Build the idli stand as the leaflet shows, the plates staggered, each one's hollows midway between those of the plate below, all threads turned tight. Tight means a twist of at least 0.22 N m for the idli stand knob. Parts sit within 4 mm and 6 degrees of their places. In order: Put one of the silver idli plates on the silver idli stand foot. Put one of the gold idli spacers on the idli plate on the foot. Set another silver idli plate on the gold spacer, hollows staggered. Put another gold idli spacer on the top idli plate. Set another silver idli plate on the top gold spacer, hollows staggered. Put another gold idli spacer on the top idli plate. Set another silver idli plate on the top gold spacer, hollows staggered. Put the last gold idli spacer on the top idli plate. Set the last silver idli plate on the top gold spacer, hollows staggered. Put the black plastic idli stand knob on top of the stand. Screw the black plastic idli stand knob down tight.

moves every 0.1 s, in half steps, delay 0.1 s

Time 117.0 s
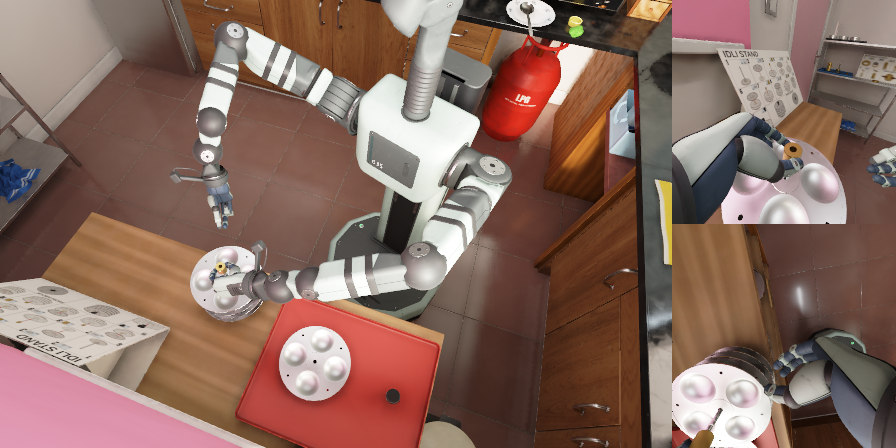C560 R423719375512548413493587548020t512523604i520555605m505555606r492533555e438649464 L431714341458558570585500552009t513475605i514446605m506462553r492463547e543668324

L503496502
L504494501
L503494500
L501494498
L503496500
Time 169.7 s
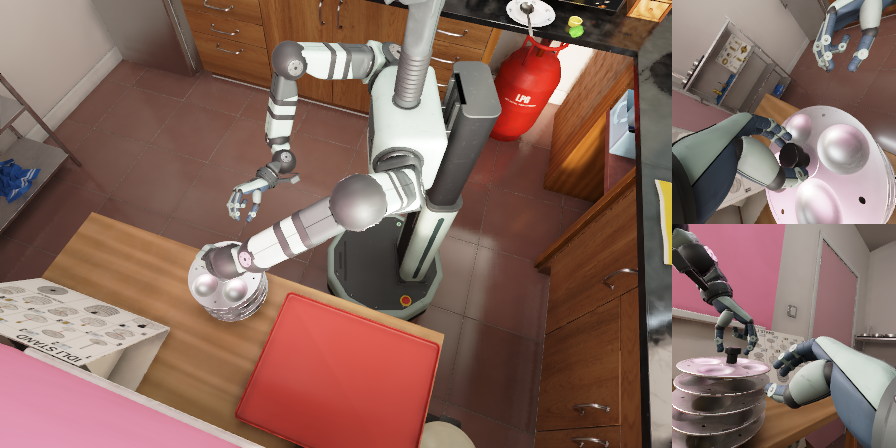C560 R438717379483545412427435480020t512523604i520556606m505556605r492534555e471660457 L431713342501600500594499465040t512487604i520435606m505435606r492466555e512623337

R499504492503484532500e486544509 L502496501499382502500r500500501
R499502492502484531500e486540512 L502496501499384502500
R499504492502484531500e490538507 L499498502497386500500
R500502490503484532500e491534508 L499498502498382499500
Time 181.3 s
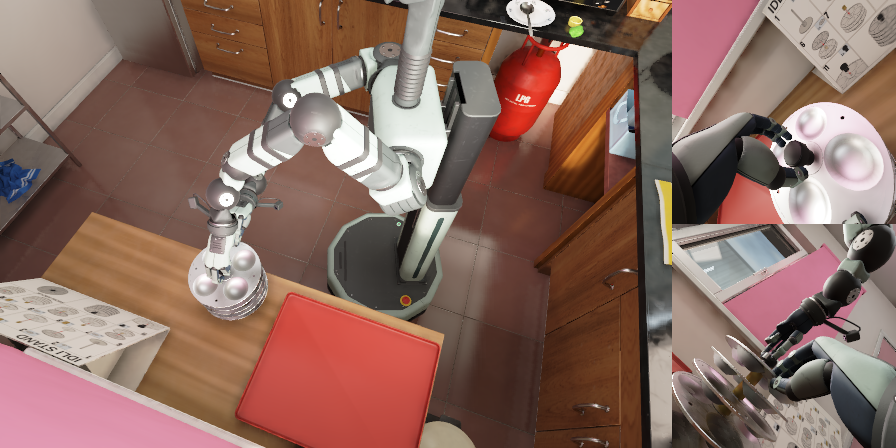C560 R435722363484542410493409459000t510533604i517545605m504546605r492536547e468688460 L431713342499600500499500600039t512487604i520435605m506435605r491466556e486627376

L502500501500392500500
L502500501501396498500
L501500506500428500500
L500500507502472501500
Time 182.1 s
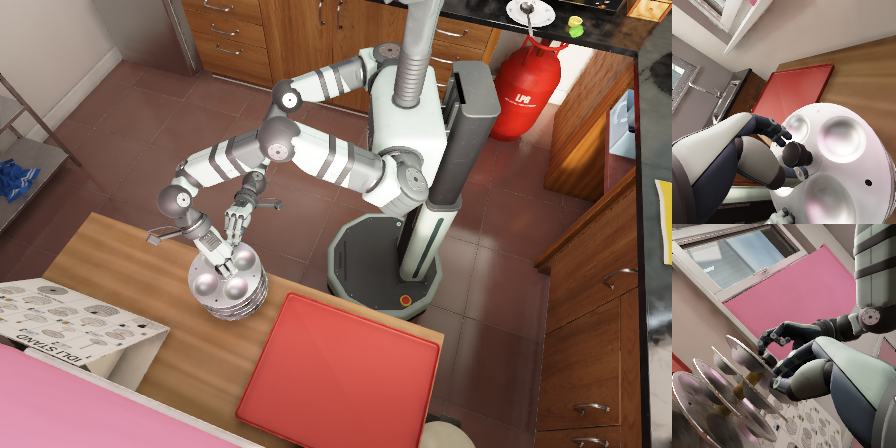C560 R435722363484542410493409459000t510533604i517545605m504546605r492536547e467688460 L431713342499600500424500565039t512487604i520435605m506435605r491466556e473646383

Lt500496500i500504500m500504500
L503500502500502500500t500495500i500505500
Lt500495500i500505500m500504500
L503498502500502500500t500496500i500505500m500504500
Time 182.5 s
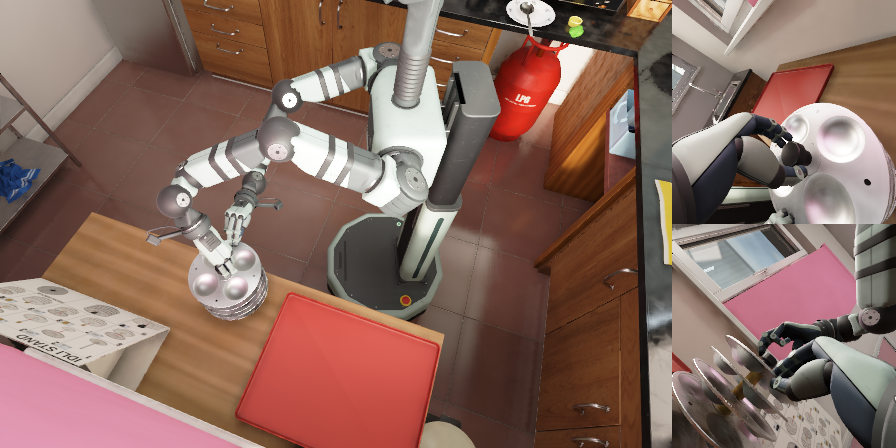C560 R435722363484542410493409459000t510533604i517545605m504546605r492536547e467688460 L431713342500600500425500566032t513484604i520439605m506438605r491466556e473646383

Lt500496500i500505500m500504500
Rt502525488 Lt500501500i500501500m500504500
L503500500500528500500t500498500i499502500m499500500
L506502499500570500500t501485496i498508498m499505498r500500498
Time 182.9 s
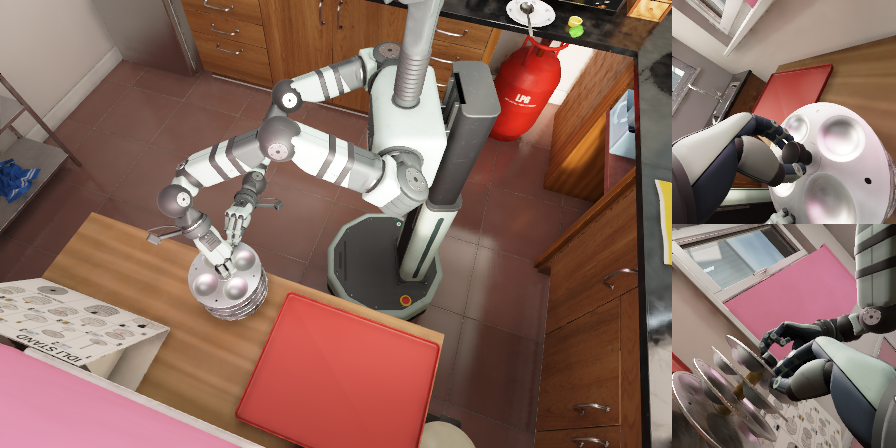C560 R435722363484542410493409459000t510533604i517545605m504546605r492536547e467688460 L431713342500600500427500568029t513483605i521441606m506441605r491466556e474644382

L507502500500596500500t502473491i498514496m499510496
L506504502500604500500t502470489i498514495m500512495r500500497e561422471
L506504502500606500500t501468488i498516495m500512496
L506506502500606500500t501469488m500512495r500500498
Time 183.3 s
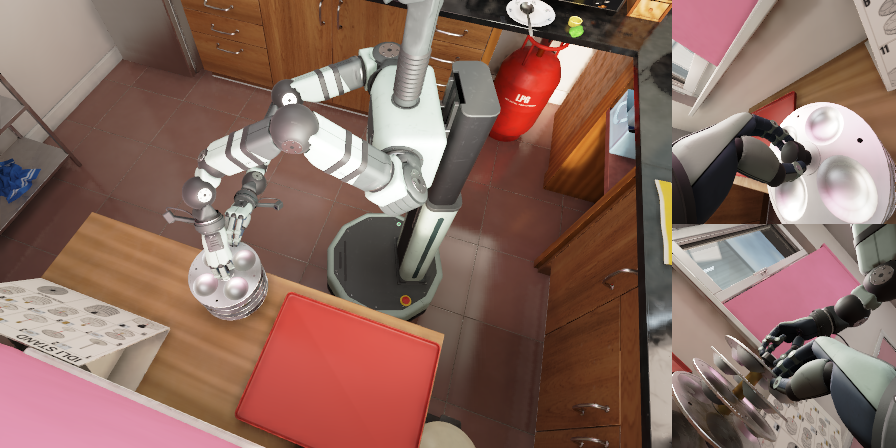C560 R435722363484541410493409459000t510533604i517544605m504546605r492536547e468688460 L431714342500600500479500598025t514480604i520443605m505443604r491466554e484630376

L504506501500606500500r500500498
L504506501501608498500t500470488m500513495r500500498
L504508501501608498500
L504508501501606498500r500500498
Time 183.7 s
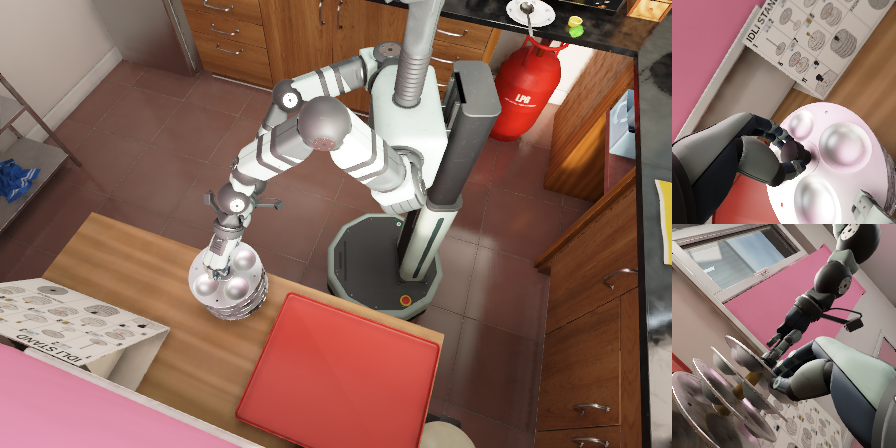C560 R435721363484541410493409459000t510533604i517544605m504546605r492536547e468688460 L431714343499600499563501577025t514479604i520442605m505442604r491466551e501618362

L506508502501608498500
L505508504501608498500
L505508504501608498500t501471489r500499498
L503508502501608498500
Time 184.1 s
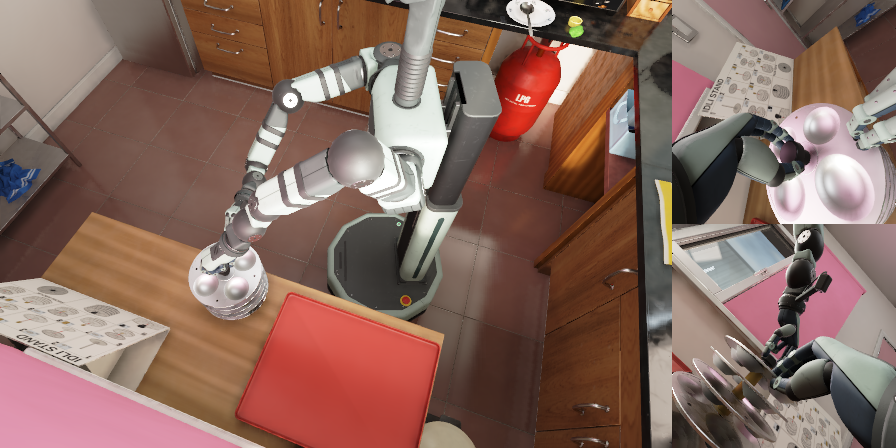C560 R435721363484542410493409459000t510533604i517544605m504546605r492536547e467688460 L431713342499600499600501509025t512479604i519442605m505441605r491466549e512621340

L503508502501608498500
L503508502501608498500
L503506502501608498500r500499499
L504506501501608498500
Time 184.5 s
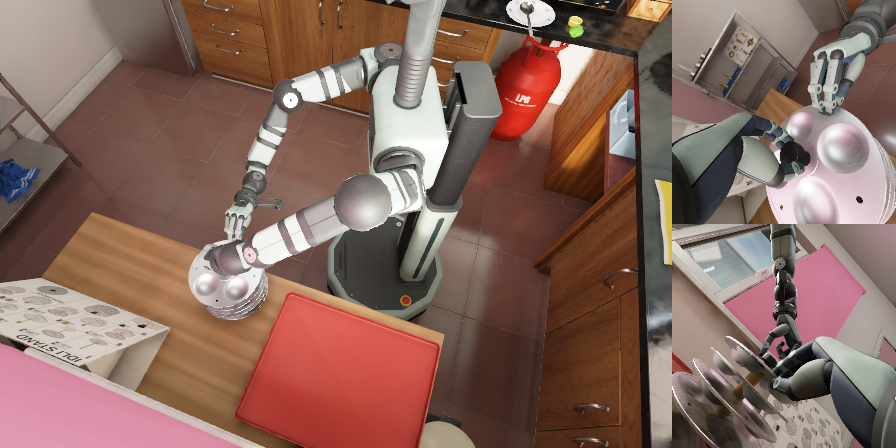C560 R435721363484542410493409459000t510533604i517544605m504546605r492536547e467688460 L431713342499600500576501435025t512480604i519443605m505442604r491465548e508629331

L504506501501596498500
L504506501498580499500
L504506501498568499500
L504506501500562497500
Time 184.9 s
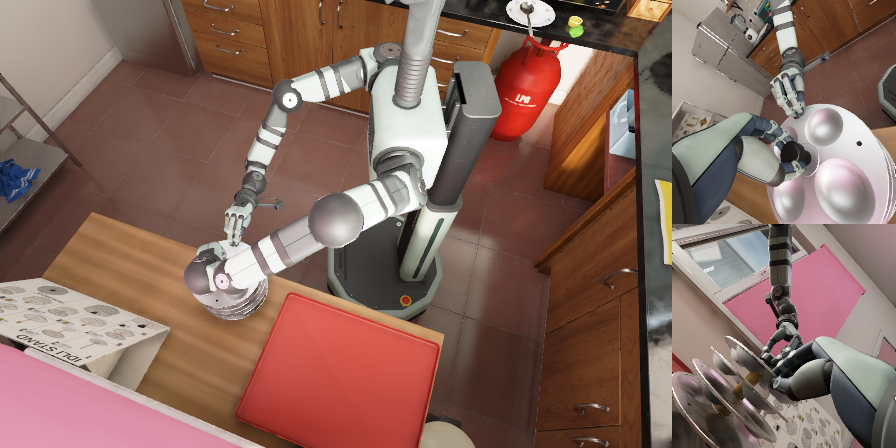C560 R435721363484541410493409459000t510533604i517544605m504546605r492536547e467688460 L431714342499600500521500402025t514480604i519443605m505443604r491464547e497638331

L506506499501562498500t498469488
L506506499501562498500
L506504499498562499500
L506504499498562499500
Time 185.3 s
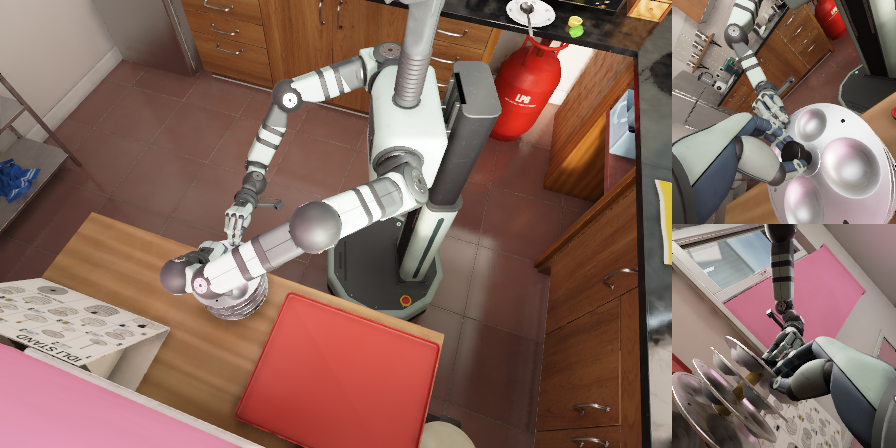C560 R435721363484541410493409459000t510533604i517544605m504546605r492536547e467688460 L431714343499600501476500403025t516480604i519442605m504443604r491464547e489646332

L504504498500562497500t494469488
L504504498500562497500
L504504498498548499500
hold
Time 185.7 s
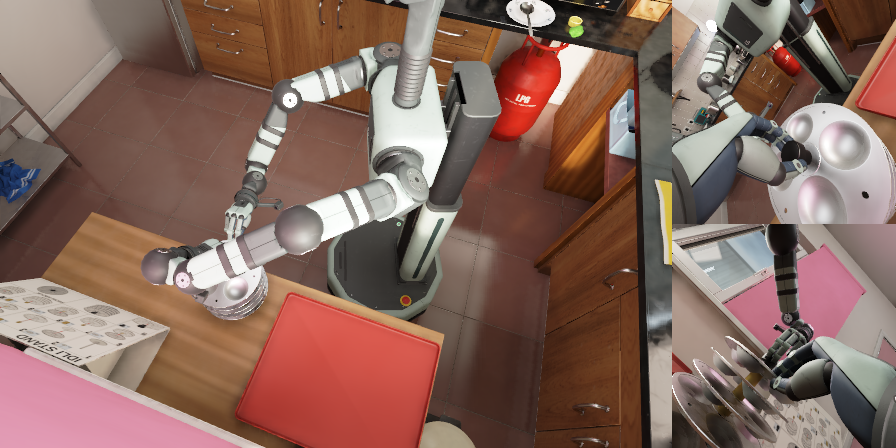C560 R435721363484541410493409459000t510533604i517544605m504546605r492536547e468688460 L431714343499600501437500422025t516480604i519442606m504443605r491464547e483653335

Lt493470487
hold
Lt495471489i499516495m500511496
L503502500t496486496i500508498m500506498
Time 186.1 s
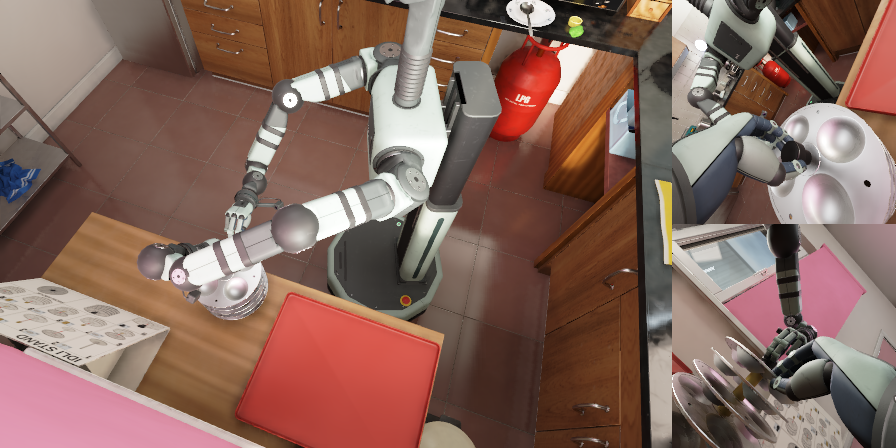C560 R435721363484541410493409459000t510533604i517544605m504546605r492536547e468688460 L431714343499600501434500425025t515480604i519442606m504443605r491464547e482653335

L503500500t501500500i499500500m500501500
L503498500t501501500i500499500m500499500
L503496500498502499500t500501500
Li500500499m500499500
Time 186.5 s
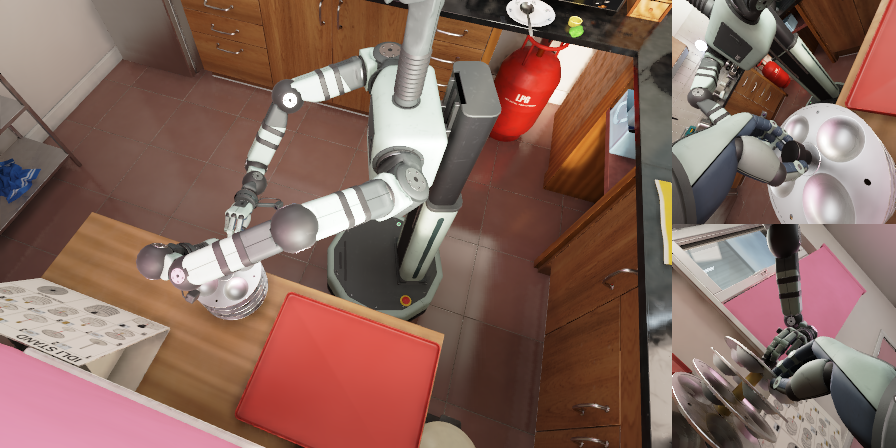C560 R435722363484541410493409459000t510533604i517544605m504546605r492536547e468688460 L431714343499600500434500425028t516482604i519440606m504441605r491464547e482653336

Lt499501500i500499500m500499500
Lt499505500i500496500m500495500r500500501
Lt498508500i500492500m501490500r500501504
Lt498507500i501493500m501490500r500502505
Lt498504500i501496500m501495500r500502506
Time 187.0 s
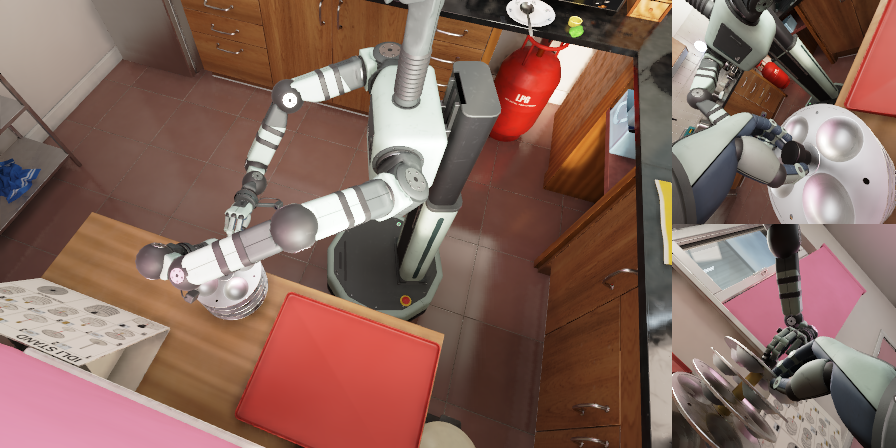C560 R435721363484541410493409459000t510533604i517544605m504546605r492536547e467688460 L431713342500600500433500426040t515487604i519434606m505434605r491465549e482653336

Lm501500500
Lt499500500m500502500r500500503
Lr500500502
L502498504
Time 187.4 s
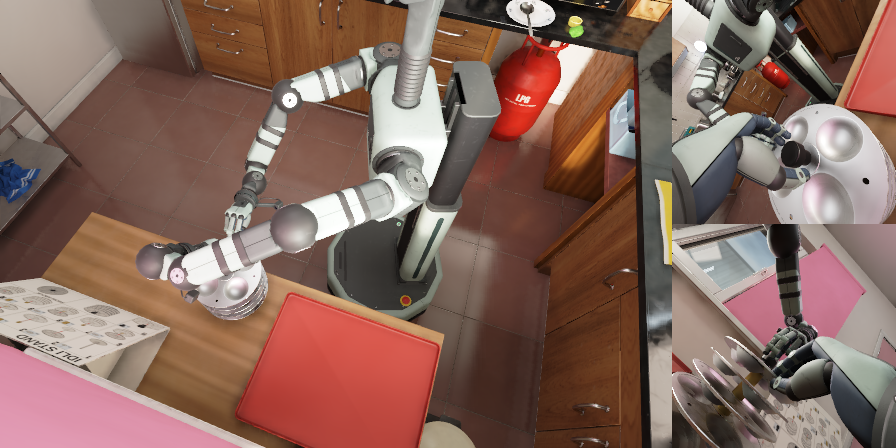C560 R435721363484541410493409459000t510533604i517544605m504546605r492536547e467688460 L431713342500600500433500426045t513490604i520432606m505432605r491466554e482653336

L501498506
hold
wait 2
L502498501t500497500i500503500m500502500
L501500498500494500500t500492499i500504499m500504499
